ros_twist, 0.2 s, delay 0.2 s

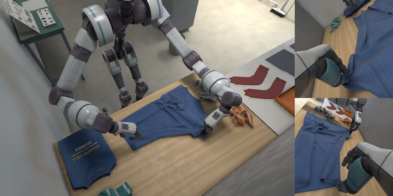R 630 -343 945, 1 0 -100, 50 87 0, 51, tips 21 22 153, 30 93 155, 6 93 155. L 856 114 882, 11 2 -99, -9 100 1, 0, tips 21 -47 154, 29 -65 155, 5 -61 155. Base. Camera 1043 -495 1971, -46 32 -83, 57 82 0

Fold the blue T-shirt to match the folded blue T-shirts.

right_twist: {linear: {x: -0.046, y: 0.026, z: -0.010}, angular: {x: -0.01, y: -0.01, z: -0.29}}
right_gripper: {position: 0.051}
right_thumb: {thumb_x: 0.000, thumb_y: 0.000, thumb_z: 0.000}
right_index: {index_x: 0.000, index_y: 0.000, index_z: 0.000}
right_middle: {middle_x: 0.000, middle_y: 0.000, middle_z: 0.000}
left_twist: {linear: {x: 0.000, y: 0.000, z: 0.000}, angular: {x: 0.00, y: 0.00, z: 0.00}}
left_gripper: {position: 0.000}
left_thumb: {thumb_x: 0.000, thumb_y: 0.000, thumb_z: 0.000}
left_index: {index_x: 0.000, index_y: 0.000, index_z: 0.000}
left_middle: {middle_x: 0.000, middle_y: 0.000, middle_z: 0.000}
cmd_vel: {linear: {x: 0.000, y: 0.000}, angular: {z: 0.00}}
